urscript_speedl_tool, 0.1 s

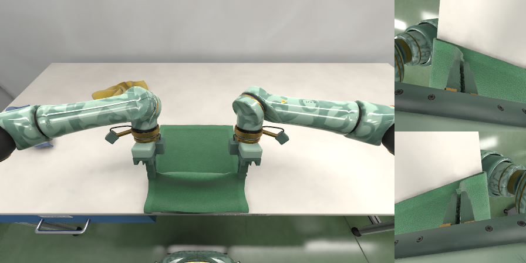R 132 463 203, 0 91 -42, 1 -42 -91, 4. L -133 464 206, 0 91 -41, 1 41 91, 4. Base. Head 0 52. Camera 1324, 0 79 62, 100 0 0

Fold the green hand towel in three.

speedl(in_tool([0.000, -0.069, 0.039, -0.10, 0.00, -0.01]), a=5) # right
rq_move(247) # right
speedl(in_tool([0.001, 0.062, 0.033, 0.20, 0.00, 0.00]), a=5) # left
rq_move(248) # left
set_base([0.000, 0.000, 0.00])
set_head([0.00, 0.00])
